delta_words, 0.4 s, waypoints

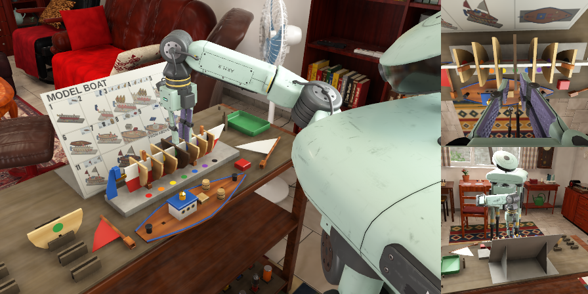R -100 488 878, 0 100 0, 72 0 69, 20. Base. Camera 653, 1 51 86, 100 -2 0

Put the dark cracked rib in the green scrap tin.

R right 1 down 50 away 2 ccw 2 B500500500
